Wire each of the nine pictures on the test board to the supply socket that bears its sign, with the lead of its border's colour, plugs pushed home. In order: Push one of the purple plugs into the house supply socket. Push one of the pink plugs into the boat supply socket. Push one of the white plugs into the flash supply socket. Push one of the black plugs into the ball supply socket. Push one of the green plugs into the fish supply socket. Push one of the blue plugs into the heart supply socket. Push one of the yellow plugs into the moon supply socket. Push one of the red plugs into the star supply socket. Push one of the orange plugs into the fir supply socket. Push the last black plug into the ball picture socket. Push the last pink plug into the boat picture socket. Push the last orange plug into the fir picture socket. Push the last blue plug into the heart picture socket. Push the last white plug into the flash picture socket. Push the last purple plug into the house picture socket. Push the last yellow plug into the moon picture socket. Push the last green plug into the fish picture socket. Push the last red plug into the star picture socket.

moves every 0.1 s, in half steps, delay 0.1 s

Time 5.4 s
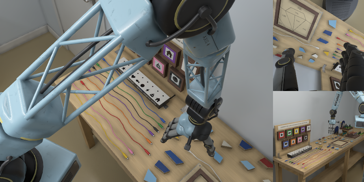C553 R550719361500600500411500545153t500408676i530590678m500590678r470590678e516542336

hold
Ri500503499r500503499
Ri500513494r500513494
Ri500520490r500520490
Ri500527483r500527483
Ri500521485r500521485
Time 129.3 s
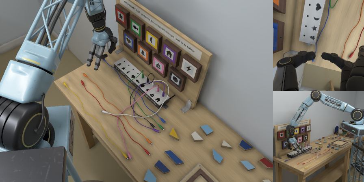C553 R458755517506600499434504425017t500479658i530625657m500519660r470625657e467596446

R467552565533526546500
R481556558527524537500
R492552546520518527500
R497538528514512517500
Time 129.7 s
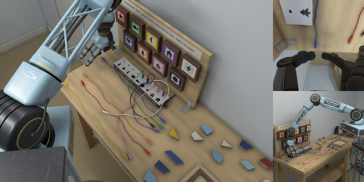C553 R451766531479596521421497439017t500479658i530625657m500519660r470625657e483611443

R499522513
hold
R500504500
hold
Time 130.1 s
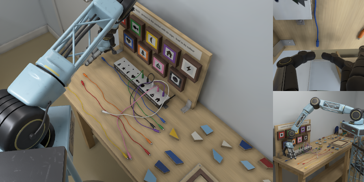C553 R450768533477594525420496441017t500479658i530625657m500519660r470625657e486616442

hold
hold
R501512497
R504528495
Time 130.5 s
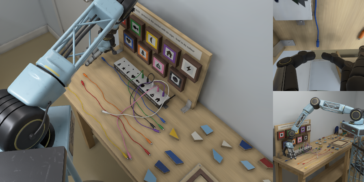C553 R451769533477594525420496441017t500479658i530625657m500519660r470625657e486616442

R507546493499500503500
R510554493
R507550493
R502540496
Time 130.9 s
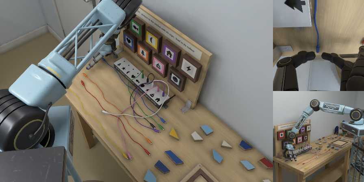C553 R452779531475594524420494440017t500479658i530625657m500519660r470625657e489625442

R499528498
R499520498
hold
R500506500
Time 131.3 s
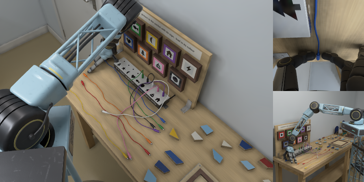C553 R452783531475594525420495441016t500480656i530625657m500519660r470625657e488628443

Rt500499502
Rt500498502
Rt500498503
R501504497t500497503
R501504494
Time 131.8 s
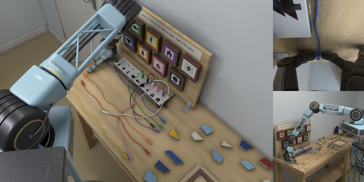C553 R452783531476594525420495441016t500480657i530625657m500519660r470625657e488628443

Rt500497503
Rt500497503
Rt500497503
hold
Rt500500502m500499500
Rt500504501m500495500
hold
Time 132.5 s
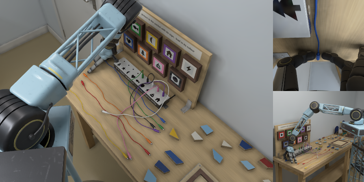C553 R452783531476594525420495440016t500480658i530625657m500519660r470625657e488628443

Rt500504500m500495500
Rm500495500
Rt500503500m500495500
Rt500500501m500501500
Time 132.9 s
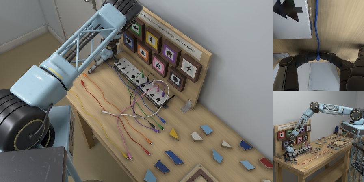C553 R453783531476594525420495441005t500484657i530625657m500512660r470625657e488628443

Rt500501499i500498502m500496497r500499501
Ri500494505r500496503
Ri500493506m500495498r500495504
R499504498t500502500i500493506r500495504
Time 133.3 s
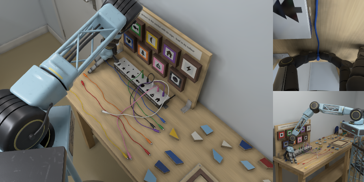C553 R452783531475594525420495440005t500483657i530623658m500512659r470621660e488628443

Ri500492506r500493505
Rt500503499m500495497r500492506
R500498500t500504499i500492506m500494497r500492505
R500488500m500493497r500494504
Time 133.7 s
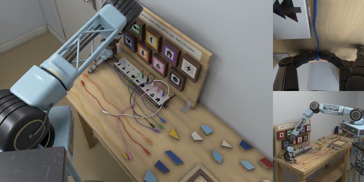C553 R452783530475594524420494441005t500484657i530620660m500512660r470613666e489629442

R500468500t500505498i500492506m500492496r500495504
R500456500t500506497i500492506m500491496r500495503
R500466500i500492505r500493504
Rt500504498i500492505m500494498r500493504
